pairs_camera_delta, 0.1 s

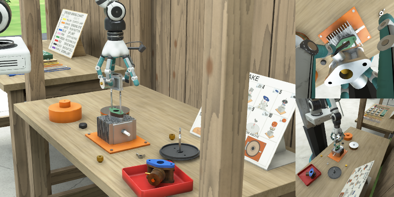R -117 -71 1735, 0 96 27, -85 15 -51, 71, tips 0 -41 146, 95 -31 143, 26 37 147, -26 36 147, -95 -31 143. Base. Camera 1395, 0 -96 -28

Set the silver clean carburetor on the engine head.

position x=+1 y=+5 z=+1 grip=-15 thumb thumb_x=+0 thumb_y=+15 thumb_z=-5 index index_x=+0 index_y=+0 index_z=+0 middle middle_x=-13 middle_y=-11 middle_z=-5 ring ring_x=+13 ring_y=-11 ring_z=-5 little little_x=-5 little_y=-2 little_z=-4 | base forward=+0 left=+0 turn_left=+0.0
